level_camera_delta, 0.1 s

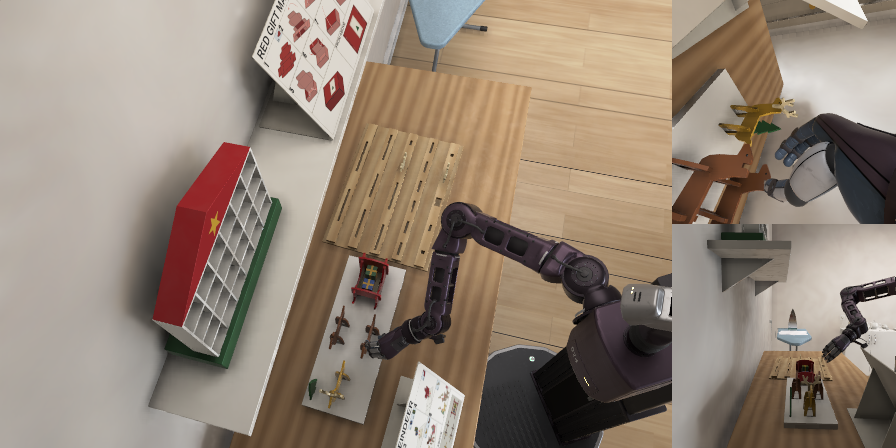R -15 1588 379, -57 74 37, -58 -5 -81, 23, tips 12 22 104, 18 57 105, 3 57 105, -10 58 103, -23 59 92. Base. Camera 1794, -7 90 42, 100 8 0

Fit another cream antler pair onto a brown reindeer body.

R546503541501517501499t500500500i500500500m500500500r500500500l500501500 B500500500
